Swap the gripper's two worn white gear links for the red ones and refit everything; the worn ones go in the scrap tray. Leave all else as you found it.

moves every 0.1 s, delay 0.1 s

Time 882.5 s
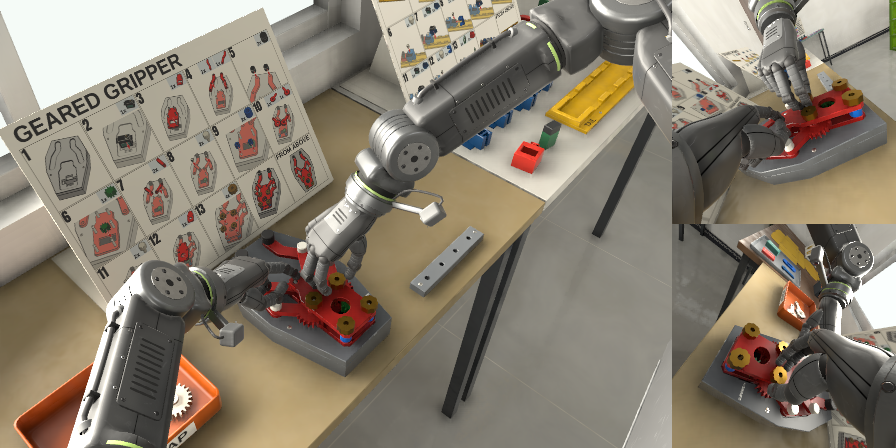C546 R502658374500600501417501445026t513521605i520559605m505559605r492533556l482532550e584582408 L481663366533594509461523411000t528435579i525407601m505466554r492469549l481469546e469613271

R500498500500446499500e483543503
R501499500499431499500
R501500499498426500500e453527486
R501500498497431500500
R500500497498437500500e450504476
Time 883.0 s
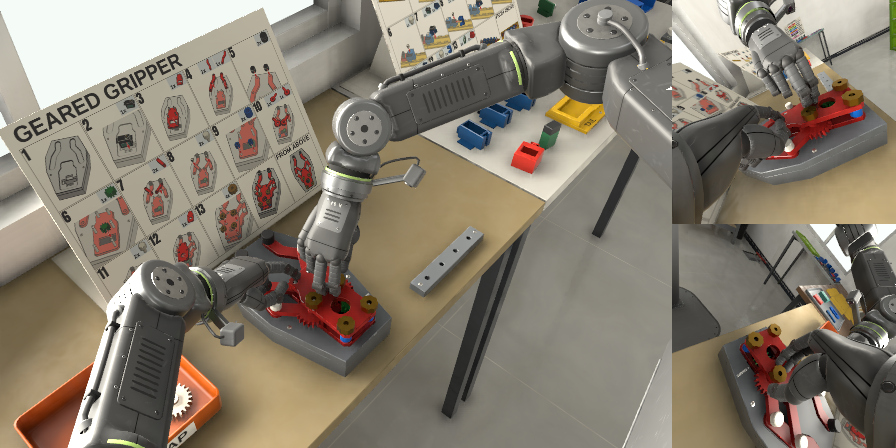C546 R502658374501600501480502402025t513521605i520559605m505558605r492533556l482532550e573595406 L481663366533594509461522411000t528435579i525406601m505466554r492469549l481469546e469613271

R500500498499448500500e450482471
R500499499500465500500e462475475
hold
R501499501
hold
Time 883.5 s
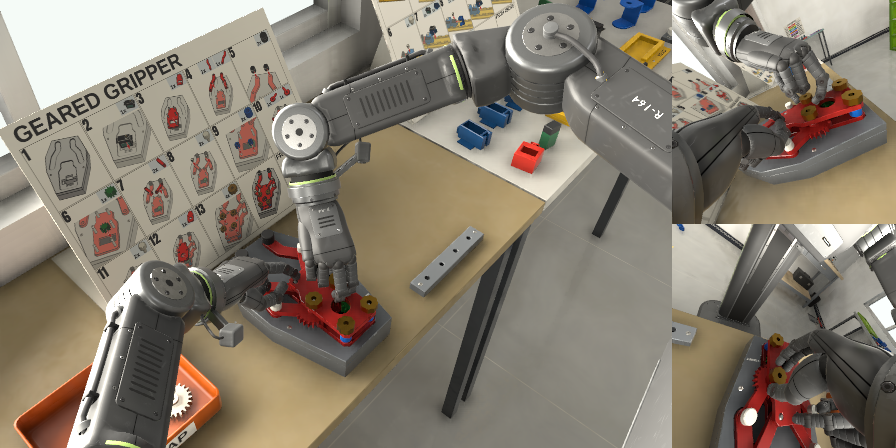C546 R502657374500600500535500406026t513521605i520559605m505559605r492533556l482532550e561590399 L481663366533594509461523411000t528435579i525406601m505466554r492469549l481469546e469613271

hold
hold
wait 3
R501500500t500506500i500494500m500495500
R501501500
Rt500506500i500494500m500494500
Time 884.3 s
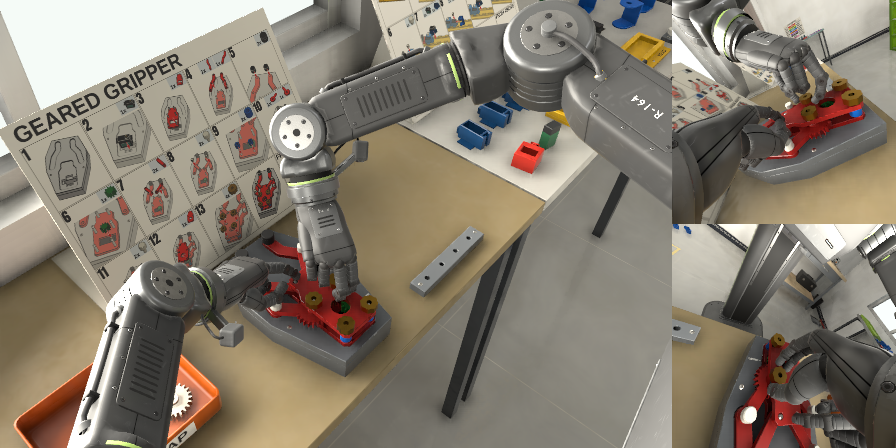C546 R502658374500600500535500407020t513523605i520556606m505556606r492533556l482532550e560589399 L481663366533594509461523411000t528435579i525407601m505466554r492469549l481469546e469613271

R501501500t500504499i499497499m500498499
R501501500500502500500t501514496i499493498m500494498r500501498l501501499
R501501500500504500500t502522492i498489496m500490496r500500497l501500498
R501501500500509500500t502523491i498488496m500489496l501500498
R502502500500516500500r500500497l501500498
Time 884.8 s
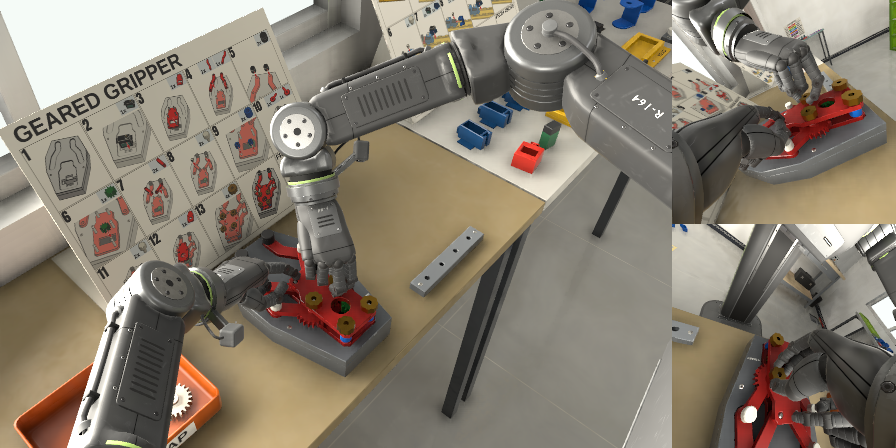C546 R502658374500600500532500405009t513529604i521551605m505549604r492533553l482533548e561589399 L481664366533594509461522411000t528435579i525406601m505466554r492469549l481469546e469613271

R502501500500530500500l501500498
R503501500500545500500r500500498e538508522
R503501500500556500500r500500498l500500498e547510525
R503501500499561501500r500500498
R502500499499563501500r500500498l500500498
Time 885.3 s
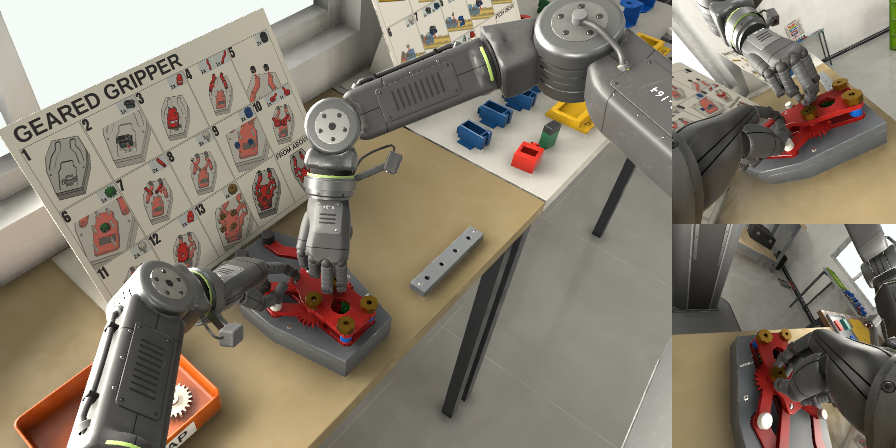C546 R502658374501600502474502403005t508532602i521551605m505547604r492533550l482533545e574590406 L481664366533594509461522411000t528435579i525406601m505466554r492469549l481469546e469613271

R503500498499560502500t506515495i497490497m500495498r500501498l500501498
R503499497498544501500t507510497i497491498m500497499
Rt507505499i498493498m501500500
Rt506501500i499495498m501501500r499501499l500501499
Rt506499501i499496499m501501500
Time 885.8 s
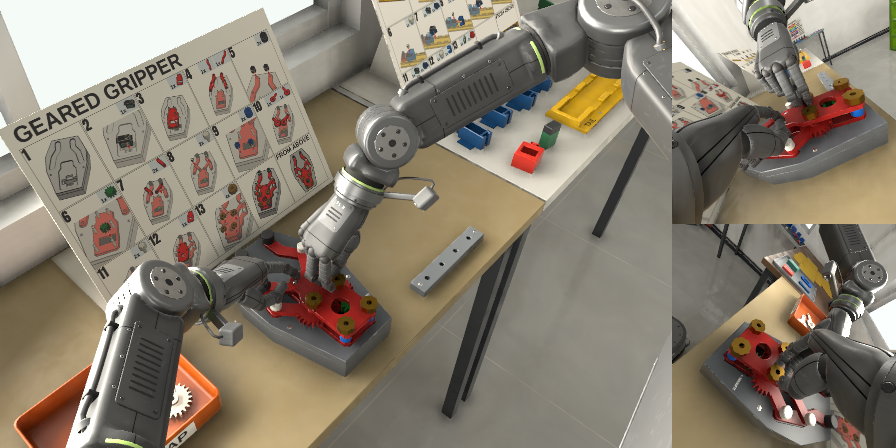C546 R502658375500600500427501431002t506535602i520551605m505547604r492535548l481534543e583584408 L481664366533594509461522411000t528435579i525406601m505466554r492469549l481469546e469613271

Rt506499501i499497499m500501501r499501500l501501501
Rt507500501m500502501r500500502l501500502
Rt506502500i499497499r500500503l501499503
R502501498t504503500i499498500
R501501499500500500500t502500500i500501500m501502500r500499503l501499502
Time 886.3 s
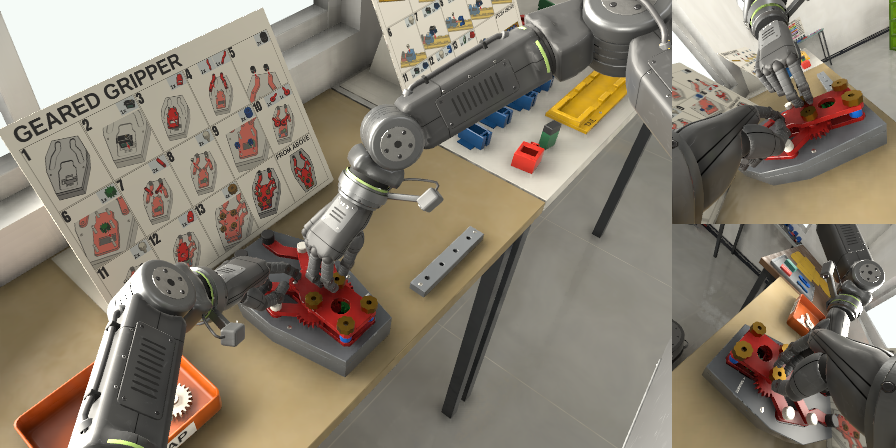C546 R502657374500600500427500432012t511527605i520551605m504551605r492535550l481534546e584584408 L481663366533594509461522411000t528435579i525406601m505466554r492469549l481469546e469613271

Rt501496500i500505500m501506500r500499504l501499503
Rt500494500i500507500m501507500r500499504l501499504
Rr500500503
hold
hold
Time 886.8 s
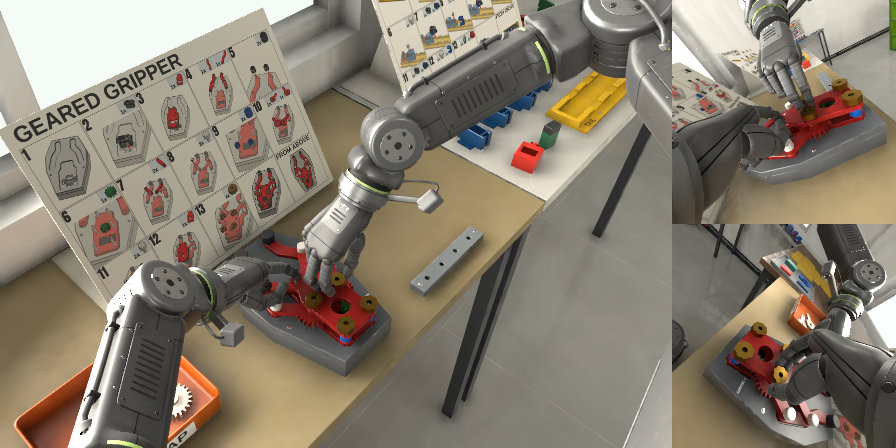C546 R502658374500600500427500432025t512520605i520558606m505558605r492534555l482532550e584584408 L481663366533594509461522411000t528435579i525406601m505466554r492469549l481469546e469613271

hold
hold
hold
hold
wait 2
R501500500500498500500
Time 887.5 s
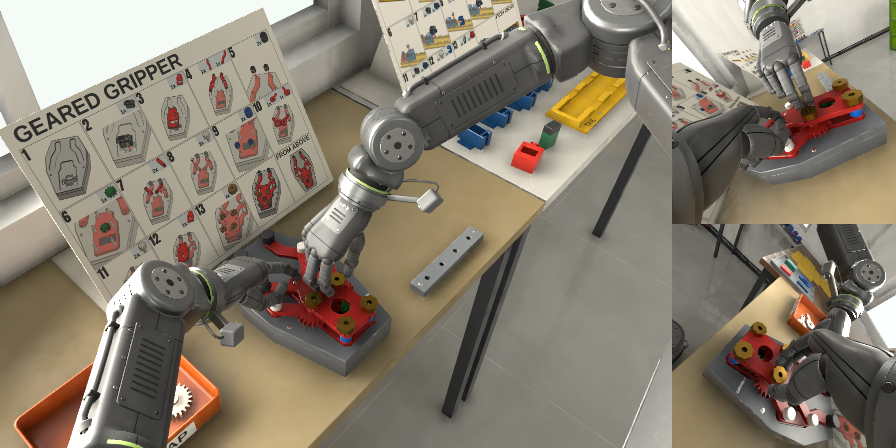C546 R502658374500600500427500432026t512520605i520558606m505559605r492534555l482532550e583584408 L481663366533594509461522411000t528435579i525406601m505466554r492469549l481469546e469613271

R501499500500496500500
R501499500500492500500
R501498499500483500500
R501499499500467500500e485521499
R501499500500451500500
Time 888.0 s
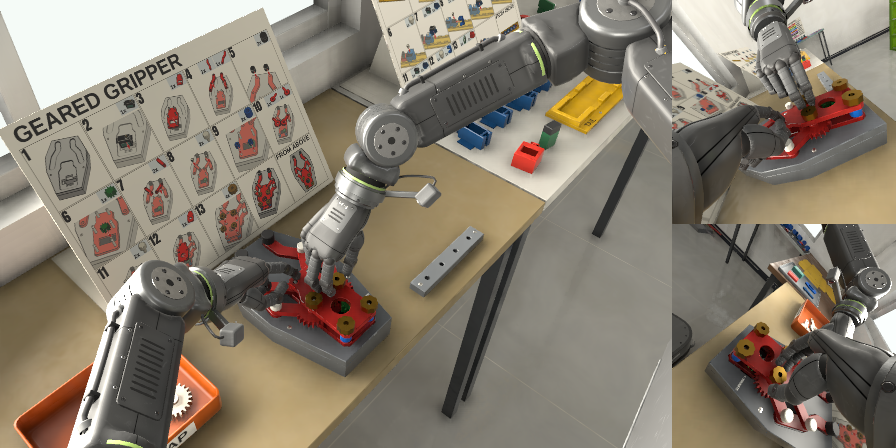C546 R502657374500600501445501417025t512520605i520559606m505558605r492534555l482532550e582588409 L481663366533594509461522411000t528435579i525407601m505466554r492469549l481469546e469613271

R500500500500441500500
R500500499500438500500e455520484
R501501499499440500500e451511479
R501501498499444499500e448489471
R501500499500460499500e459481474
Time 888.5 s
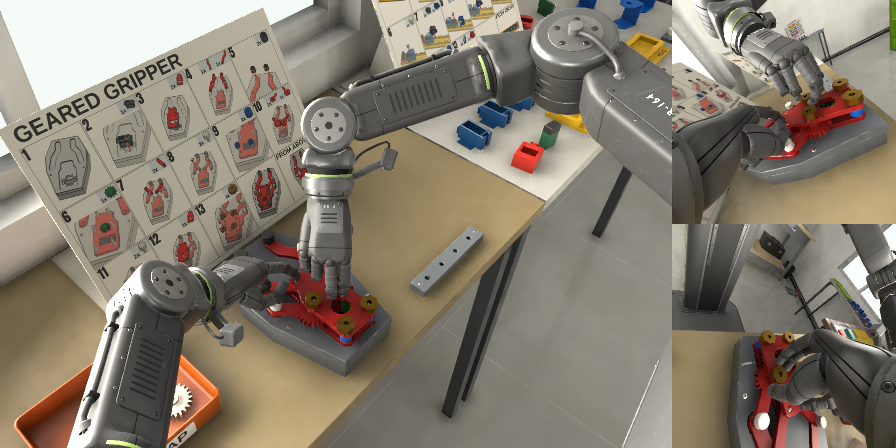C546 R502658374500600500523500403026t512520605i520558606m505559605r492534555l482532550e567594403 L481663366533594509461523411000t528435579i525407601m505466554r492469549l481469546e469613271

R500499500501477500500
R501499501501491500500
hold
hold
hold
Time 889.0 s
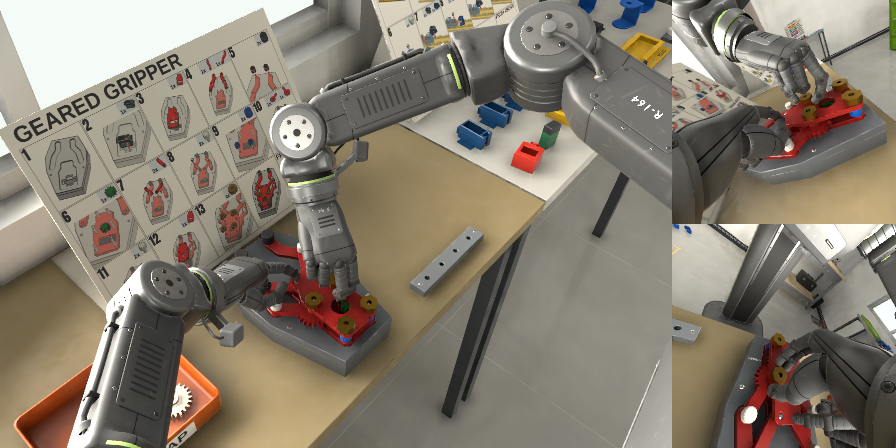C546 R502658374500600501536500407026t512520605i520559606m505559605r492534555l482532550e561590399 L481663366533594509461523411000t528435579i525407601m505466554r492469549l481469546e469613271

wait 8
R501500500t500506500i500494500m500496500
R501501500t500507500m500495500
Rt500507500i500493500m500495500
Rt500502499i500498499
R501501500500502500500t501511497i499494498m500495498r500500499l500501499
R500501500500504500500t502520494i498490497m499491497r500500497l500500498
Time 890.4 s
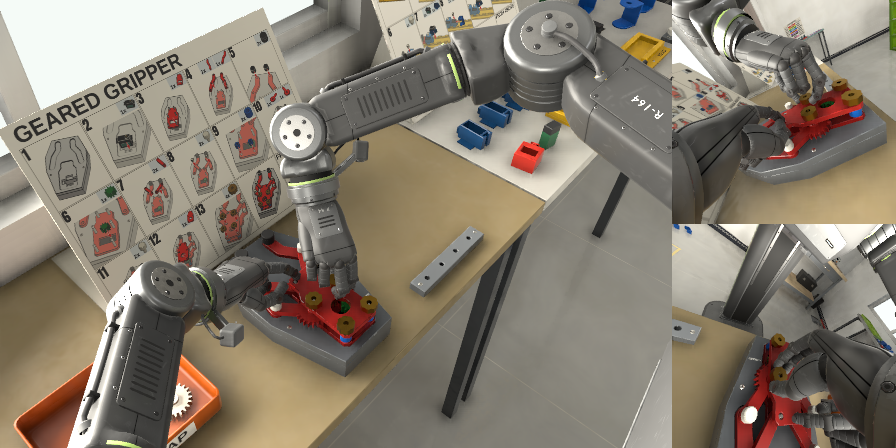C546 R502658374500600501536500407016t512525605i521553605m505554605r492534555l482532550e561590399 L481663366533594509461523411000t528435579i525407601m505466554r492469549l481469546e469613271

R500501500500509500500t503525490i497487496m499489495l501500498
R501502499500516500500t503522491m500491496l501500498
R501501499500530500500t503520492r500500498l501501498
R502501498500544501500r500500498e535506521
R501501499500554501500r500500498l500500498e547512525
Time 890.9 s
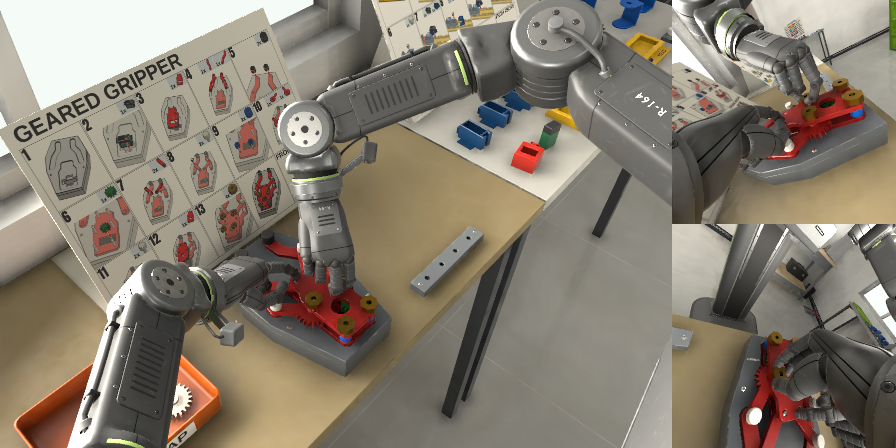C546 R502658374501600501515501401007t511530604i520550605m505551604r492534552l482533547e567589402 L481663366533594509461523411000t528435579i525406601m505466554r492469549l481469546e469613271

R501500499499559501500t505517494i498492497m500493498r500500498l500500498
R499500499499561501500t505515495i498495498m500493498r500500498e542492515
R498500499498558501500t504512496i499497499m500493498r499500498l500501498
R497500499498543502500t502509498i499499500m500493498
Rt502507498i499501500m500494498r500501498
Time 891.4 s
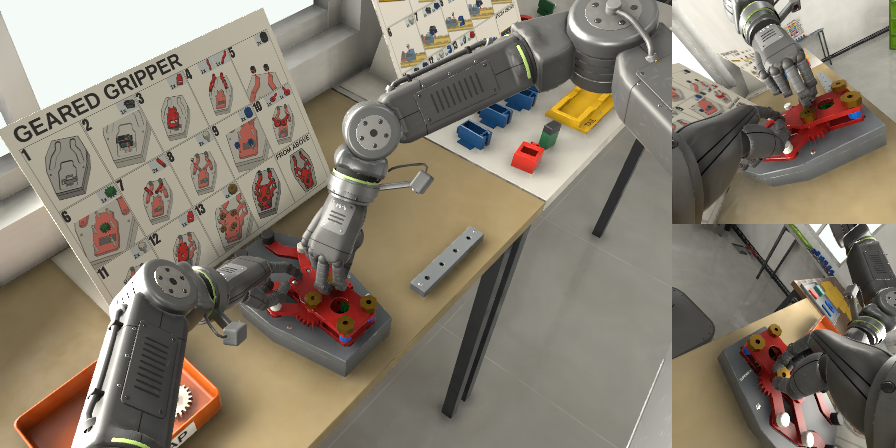C546 R503658374501600501440502420006t511531604i520544604m505554605r492534549l482534544e582586409 L481663366533594509461522411000t528435579i524407601m505466554r492469549l481469546e469613271

R497499500t503506498i499503501m501495499r500501499l500501499
Rt501505498m501495499r500501500
Rl501500501
Rt500512497i499497499m500494498
Rt501520493i498492497m500491496
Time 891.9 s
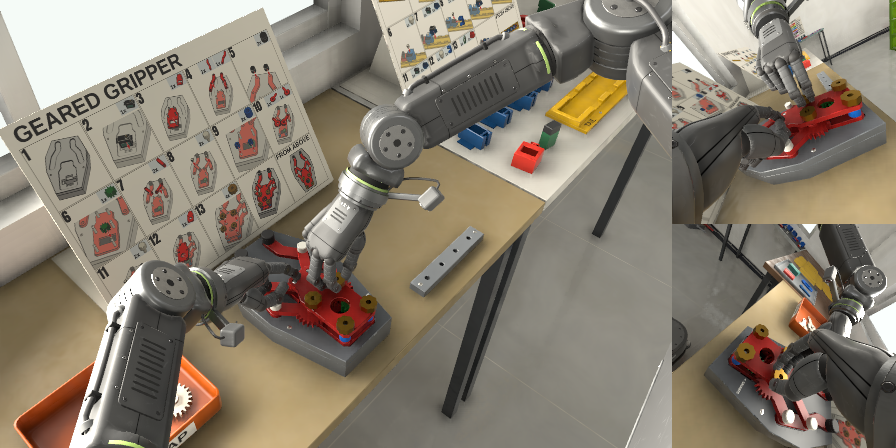C546 R503657374500600500429500429011t514527605i520548605m505553605r492535548l482535544e583585409 L481663366533594509461522411000t528435579i525406601m505466554r492469549l481469546e469613271

Rt501522492i498491497m500490496r500501500
Rt500513495i499497498m500494497r500500502l501499501
Rt496498500i500507501m500501500r500499505l500499503
Rt494487502i500513502m500505501l501498505
R500502500500500500500t497491503i500505502m500500501r500499505l500499504 L500501501500500500500
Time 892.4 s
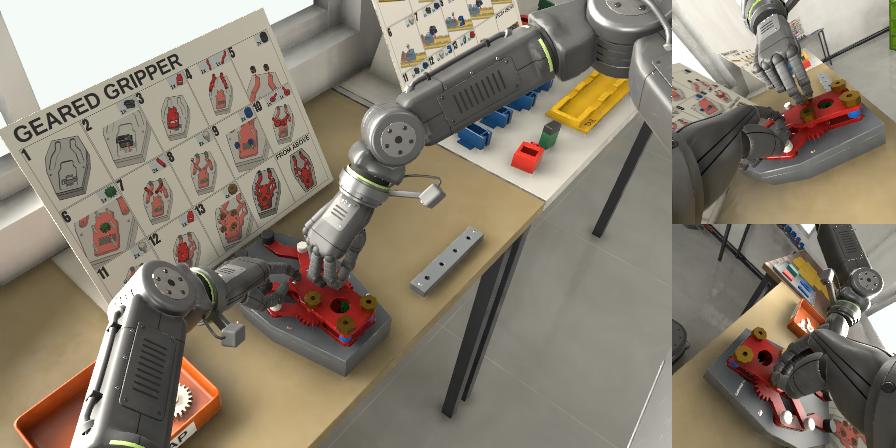C546 R502656374500600500429500429014t514528603i520554605m505555605r492534553l482533548e584584409 L481663366533594509461522411000t528435579i525407601m505466554r492469549l481469546e469613271

Rt498495502
Ri500497500l500500501 L501500500
hold
hold
hold
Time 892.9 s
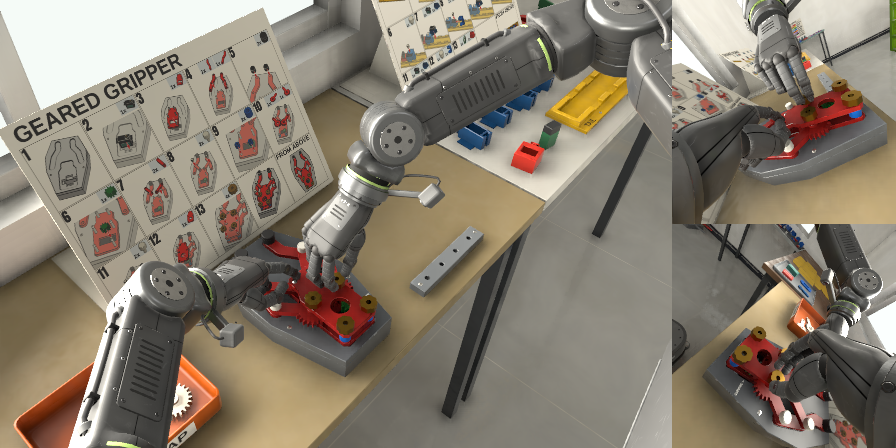C546 R503656373500600500429500429015t513525605i520552606m505553606r492533556l482532550e584584409 L481663366533594510461523411000t528435579i524407601m505466554r492469549l481469546e469613271

Rt500501500
R500502500
hold
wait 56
Rt500496500i500505500m500504500
Rt500495500i500506500m500506500
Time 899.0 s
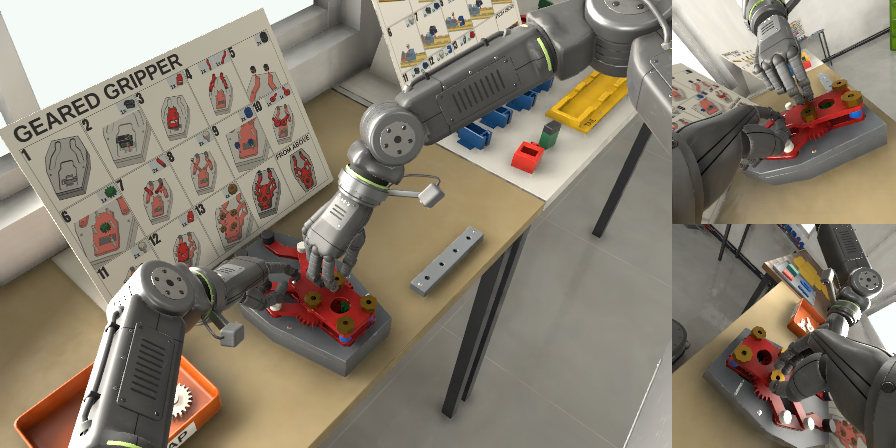C546 R502656374500600500429500429015t513525604i520552606m505553605r492533556l482532550e584584409 L481663366533594510461523411000t528435579i524407601m505466554r492469549l481469546e469613271

Rm500505500
hold
hold
hold
hold
hold
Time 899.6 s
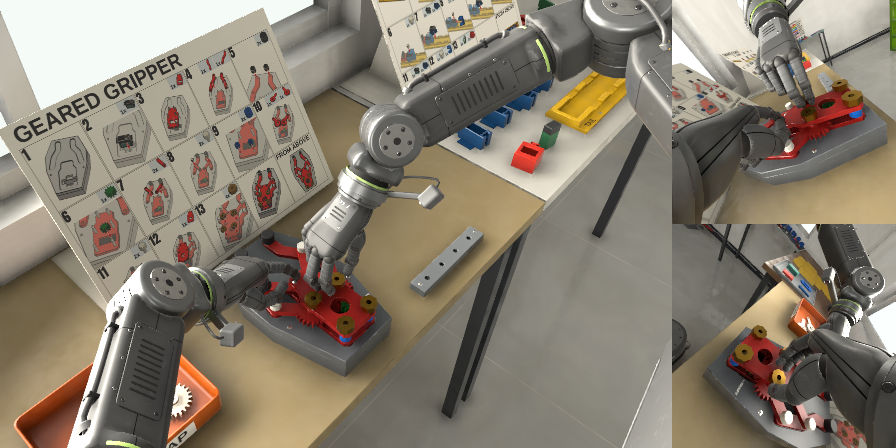C546 R502656373500600500429499429025t513521604i520558606m505559605r492533556l482532550e584584409 L481663366533594510461523411000t528435579i524407601m505466554r492469549l481469546e469613271

hold
hold
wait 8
R501495499
R501490499
R501484499
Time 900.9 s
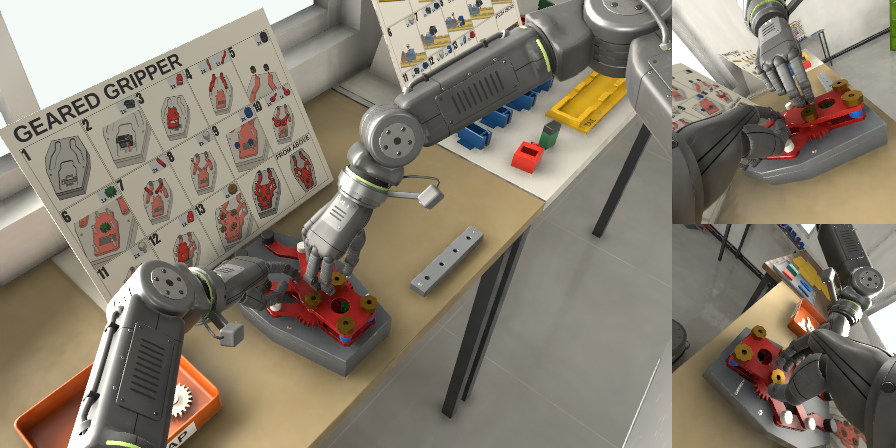C546 R502656373500600500429499429025t513521604i520558606m505559605r492533556l482532550e584584409 L481663366533594510461523411000t528435579i524407601m505466554r492469549l481469546e469613271

R501483499
R501487499
hold
hold
hold
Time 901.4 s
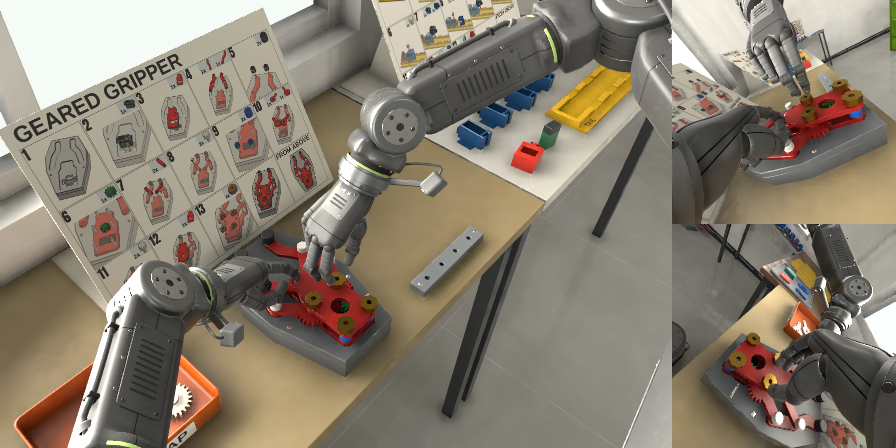C546 R502651373499600500429499429025t513521604i520558606m505559605r492533556l482532550e585582408 L481663366533594510461523411000t528435579i524407601m505466554r492469549l481469546e469613271

hold
hold
hold
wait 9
R497500497500491500500
R494500493500481500500
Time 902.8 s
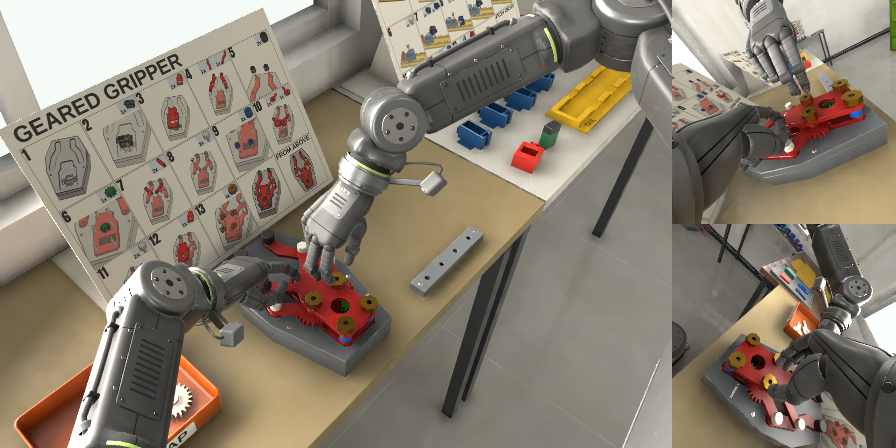C546 R502651373500600500432500426025t513521604i520558606m505559605r492533556l482532550e585582408 L481663366533594510461523411000t528435579i524407601m505466554r492469549l481469546e469613271

R490501490500470500500e473519496
R488502487500463500500e465520492
R487502486500459500500e457519487
R487502485500458500500e456520484
R488502486500461500500e456516481
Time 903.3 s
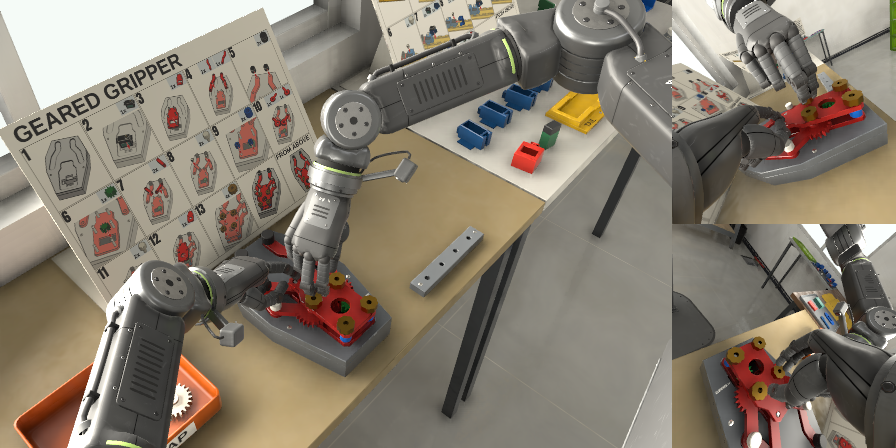C546 R498652369500600500472500404025t513521604i520558606m505559605r492533556l482532550e572590405 L481663366533594510461523411000t528435579i524407601m505466554r492469549l481469546e469613271

R489501488500467500500e462512481
R493501492500478500500e475507486
hold
hold
R501500500500499500500
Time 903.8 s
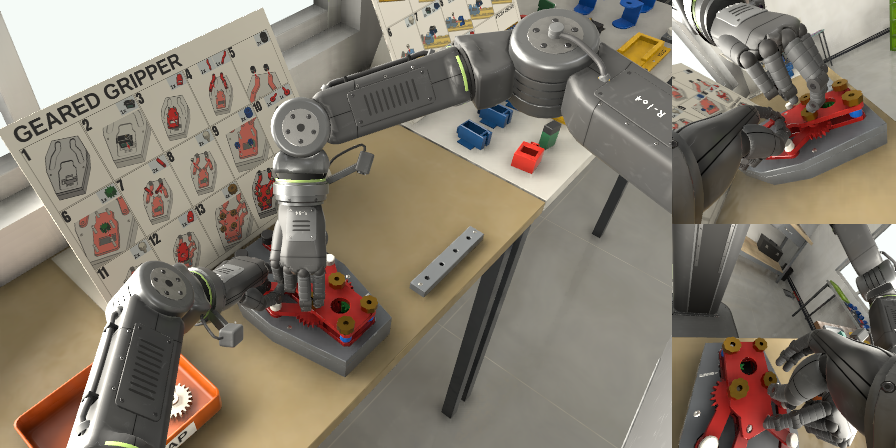C546 R495652366500600500502500400025t513521604i520558606m505559605r492533556l482532550e562593400 L481663366533594510461523411000t528435579i524407601m505466554r492469549l481469546e469613271

hold
hold
hold
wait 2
R502505500
R502511500500500501500
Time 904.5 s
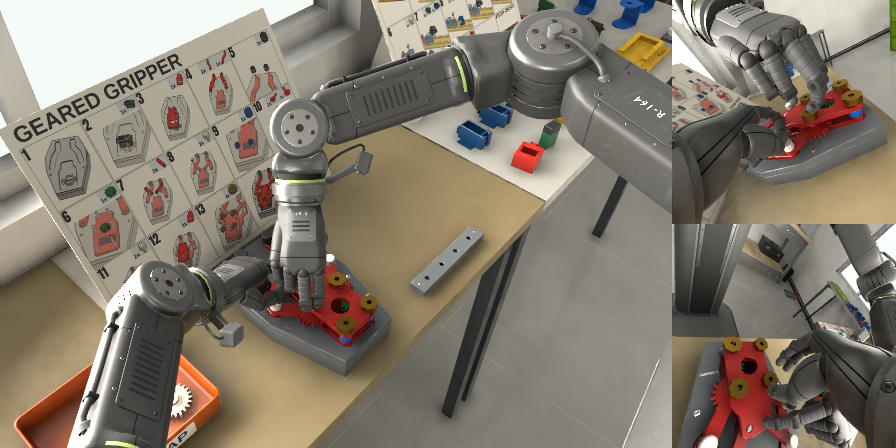C546 R495653366500600500503500400025t513521604i520558606m505559605r492533556l482532550e562593400 L481663366533594510461523411000t528435579i524407601m505466554r492469549l481469546e469613271

R502515500
R501514500
R501509500
R501505500
hold
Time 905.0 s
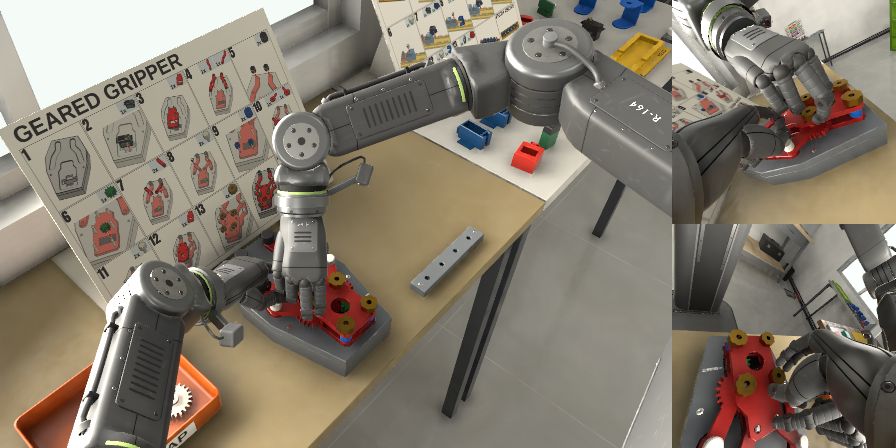C546 R495657366500600500503500400025t513521604i520558606m505559605r492533556l482532550e562596400 L481663366533594510461523411000t528435579i524407601m505466554r492469549l481469546e469613271

hold
hold
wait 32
R501500500t500502500i500498500m500498500
R501501500t500506500i500494500m500495500
Ri500494500m500495500
